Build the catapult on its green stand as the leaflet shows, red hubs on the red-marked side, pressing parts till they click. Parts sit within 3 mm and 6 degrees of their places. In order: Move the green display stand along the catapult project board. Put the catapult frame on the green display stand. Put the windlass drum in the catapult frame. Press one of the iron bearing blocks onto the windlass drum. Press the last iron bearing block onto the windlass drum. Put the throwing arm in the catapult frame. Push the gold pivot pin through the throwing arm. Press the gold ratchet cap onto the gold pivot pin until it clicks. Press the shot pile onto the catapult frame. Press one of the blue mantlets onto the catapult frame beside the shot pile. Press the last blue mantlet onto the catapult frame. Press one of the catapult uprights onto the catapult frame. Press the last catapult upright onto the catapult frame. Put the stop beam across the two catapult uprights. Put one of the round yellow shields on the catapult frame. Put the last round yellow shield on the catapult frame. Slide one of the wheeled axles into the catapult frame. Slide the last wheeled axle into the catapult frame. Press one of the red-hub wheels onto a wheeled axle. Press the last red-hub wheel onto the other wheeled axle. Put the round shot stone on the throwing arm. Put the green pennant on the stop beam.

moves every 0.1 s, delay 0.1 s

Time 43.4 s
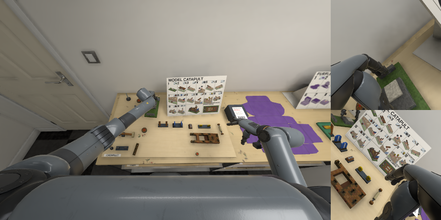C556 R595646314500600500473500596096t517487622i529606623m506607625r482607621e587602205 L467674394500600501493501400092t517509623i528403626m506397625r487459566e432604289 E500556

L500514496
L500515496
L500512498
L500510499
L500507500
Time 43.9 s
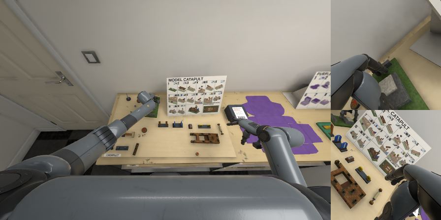C556 R595646314500600500473500596096t517487622i529606623m506607625r482607621e587602205 L467680393501600501493501400092t517509623i528403626m506397625r487459566e434604289 E500556

L500504500
hold
hold
Lt500494501i500497499m500503500
Lt500492501i500500499m500505500
Li500500499m500505500
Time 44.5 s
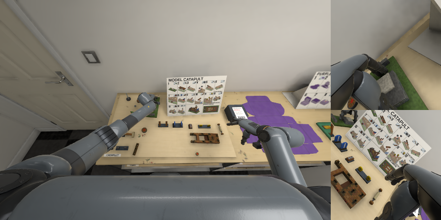C556 R595646314500600500473500596096t517487622i529606623m506607625r482607621e587602205 L467682393501600501493501400091t517507623i528403626m506398625r487459566e435604289 E500556

Lt499495500i500498498m500505500
Lt499496500i500496498m500505500
Lt500496500i500496498m500505500
Lt500496500i501491498m500505500
Lt500496500m500505500
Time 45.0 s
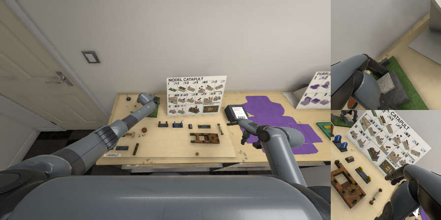C556 R595646314500600500473500596096t517487622i529606623m506607625r482607621e587602205 L467682393501600501493501400075t517498624i528406627m506406624r487459566e435604289 E500556

Lt500496500m500505500
Lt500502500m500505500
Lm500505500
Lt500501500m500500501
Lt501484500i500506502m500506500r500500499
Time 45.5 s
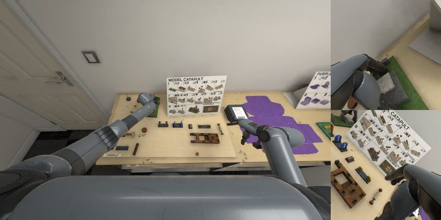C556 R595646314500600500473500596096t517487622i529606623m506607625r482607621e587602205 L467682393501600501493501400075t517497624i529399625m506413625r487459566e435604289 E500556

Lt502468497i499514503m500514498r500500497
Lt503457492i499519503m500520495
Lt502462493i499514502m500522495r500500497
Lt502462492i499513500m500525494r500500497
Lt502461491m500525494
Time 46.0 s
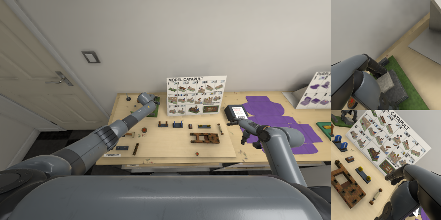C556 R595646315500600500473500596096t517487622i529606623m506607625r482607621e587602205 L467682393501600501493501400064t517491624i527410628m506412625r487459563e435604289 E500556

Lr500500497
Li500510500
Li500510500r500499497
hold
hold
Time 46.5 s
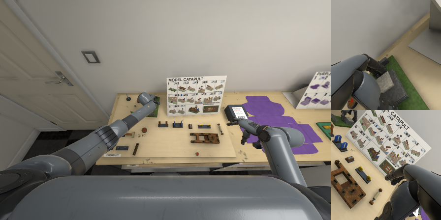C556 R595646314500600500473500596096t517487622i529606623m506607625r482607621e587602205 L467682393500600501493501400063t517490624i527411627m506411625r487459559e435604289 E500556

Lm500526494r500499498
hold
hold
L500499501
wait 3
L500498499
